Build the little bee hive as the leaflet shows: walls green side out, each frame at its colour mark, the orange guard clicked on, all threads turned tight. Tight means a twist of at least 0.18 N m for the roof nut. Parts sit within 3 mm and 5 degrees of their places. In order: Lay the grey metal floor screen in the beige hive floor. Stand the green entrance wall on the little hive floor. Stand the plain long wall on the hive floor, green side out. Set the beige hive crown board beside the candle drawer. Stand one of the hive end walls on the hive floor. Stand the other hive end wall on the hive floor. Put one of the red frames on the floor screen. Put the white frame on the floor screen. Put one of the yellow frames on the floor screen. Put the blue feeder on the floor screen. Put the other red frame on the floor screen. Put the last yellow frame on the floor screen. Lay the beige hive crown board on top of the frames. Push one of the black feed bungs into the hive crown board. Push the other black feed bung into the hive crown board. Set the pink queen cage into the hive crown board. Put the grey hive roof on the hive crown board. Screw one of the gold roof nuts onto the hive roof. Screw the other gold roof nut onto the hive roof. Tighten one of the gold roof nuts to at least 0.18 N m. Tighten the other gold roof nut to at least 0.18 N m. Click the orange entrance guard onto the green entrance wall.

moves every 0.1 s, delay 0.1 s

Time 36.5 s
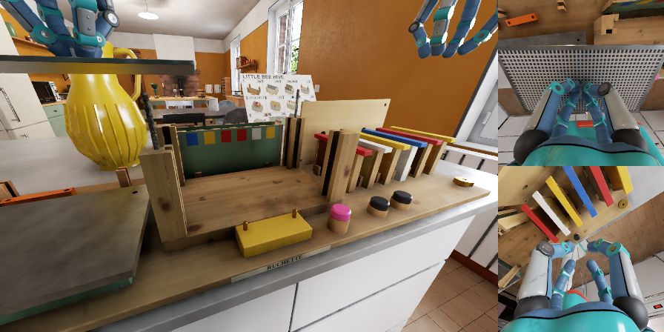C523 R576485332501600499550499413030t500478623i521500623m500522623r479500623e627439282 L457491302499600501550500587004t500508623i509500623m500491623r492500622e403427254 E483524

Li484502491m501515492r515502491e497507503
Li484502490m501515491r515502490e493516507
Li484502490m501515491r515502490e491522508
Li484502490m501515491r515502490e492524509
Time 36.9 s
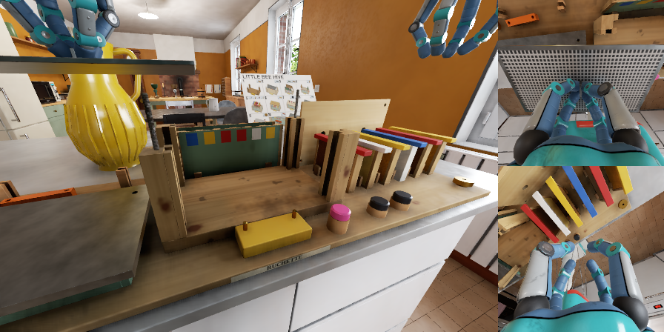C523 R576485332501600499550499413030t500478623i521500623m500522623r479500623e627439282 L457491302499600501550500587004t500508623i509500623m500491623r492500622e402431255 E483524

L500499499i484502491m501515492r515502491e493525509
Li484502491m501515492r515502491e495524509
L502498500i484502491m501515492r515502491
L506498502i484502491m501515491r515502491e505506506
